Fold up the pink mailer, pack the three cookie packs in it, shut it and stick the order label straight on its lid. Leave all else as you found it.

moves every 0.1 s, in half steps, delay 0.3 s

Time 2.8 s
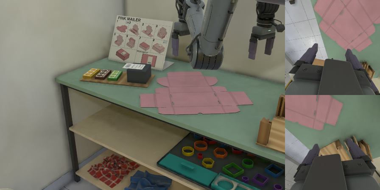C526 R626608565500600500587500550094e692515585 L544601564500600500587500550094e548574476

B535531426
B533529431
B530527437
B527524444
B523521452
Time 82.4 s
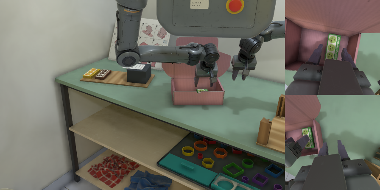C526 R610639578501588547600500497034e681562517 L571650591502588547600499496064e483595547

L394496494499504502500
L395498492499504502500
L396498495500504500500
L397498503502504501500
L400496513502506501500
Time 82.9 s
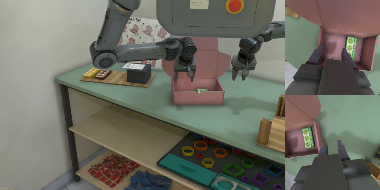C526 R610639578501588547600500497034e681562517 L545644590504588546600500492064e460593536

L406494532500506500500e491506405
L412494548500504500500e524520424
L415492565502502501500e541528456
L419494570500504500500e544526490
L420492571500504500500e533518519
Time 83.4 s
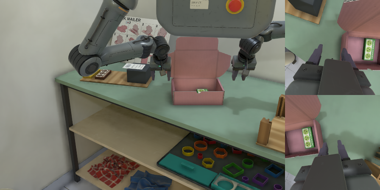C526 R610639577501588547600500497034e681562517 L518644594506588546599500487064e446590512

L420490571500504500500
L421492569499504502500
L424492569499504502500
L425492572500504500500
L423492570502504501500
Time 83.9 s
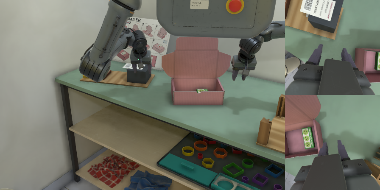C526 R610639578502588547600500497034e681563517 L496642613509588546598499483064e455596511

L423492568502504501500
L423492568500504500500
L423490570500504500500
L423490570500504500500
L424492569500504500500
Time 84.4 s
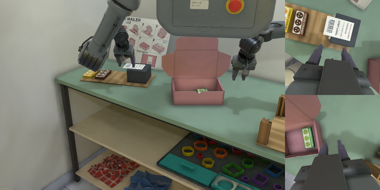C526 R610639578501588547600500497034e681563517 L476640632510588546598500478064e451591526

L424492569502504501500
L424492569502504501500
L428492564499504502500
L455492539
L486498512
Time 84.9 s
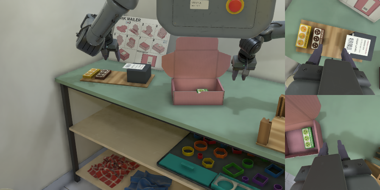C526 R610639578502588547600500497034e681563517 L455637652512588546597500474064e447582543

L501504496500500500500
hold
B500501500
B504507500
B508517500
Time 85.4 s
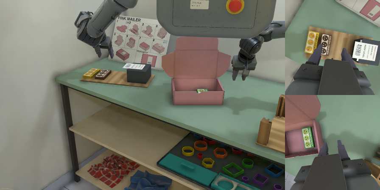C526 R610639578502588547600500497034e681563517 L447637659513588545596500472064e447575553

B511522500
L492496504 B508516500
hold
hold
hold
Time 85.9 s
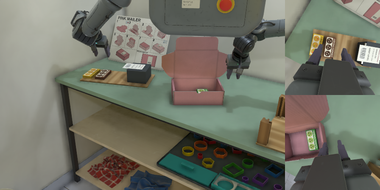C526 R603639583501588547600500497034e676562521 L440636664513588545596500473064e441575557

hold
hold
hold
hold
L499548502
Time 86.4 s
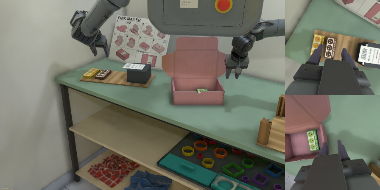C526 R603639583501588547600500497034e675563522 L440636664513588545596500473064e440575558

L498596503
L500614500
L499606502
L496578502
L499546502
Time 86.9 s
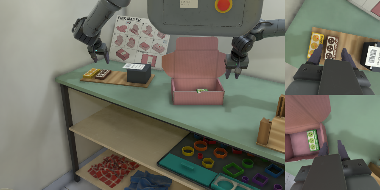C526 R604639583502588547600500497034e675563522 L440650664513588545596499473064e442576559

L500526500
L500516500
L499508502
hold
L500500500
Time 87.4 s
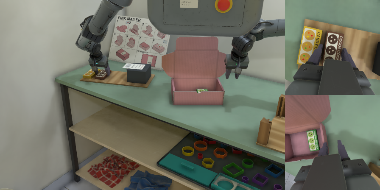C526 R604639583502588547600500497034e675563522 L440665665513588545596500473064e449576565

L501500498500500500476
hold
hold
hold
hold
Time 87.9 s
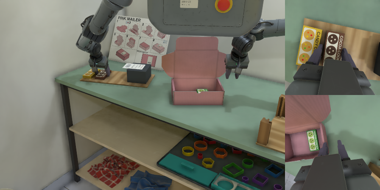C526 R604639583501588547600500497034e675563522 L440666665513588545596500473064e450575566

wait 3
L500494500
L499460502
L497426500
L497408500
L500406500
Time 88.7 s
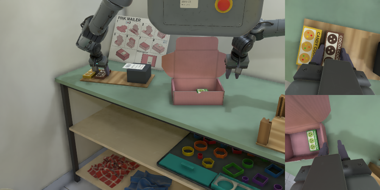C526 R604639583502588547600500497034e675563522 L440665665513588545596500473054e449576566

L502406501
L500414500
L499446502
L500482503
hold
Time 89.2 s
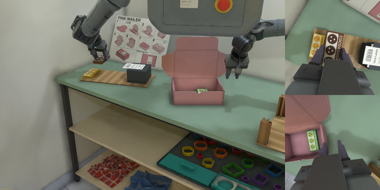C526 R604639583501588547600500497034e675563522 L440640665513588545596500473054e441575559

hold
B500499501
B503493511
B508483528
B512474544
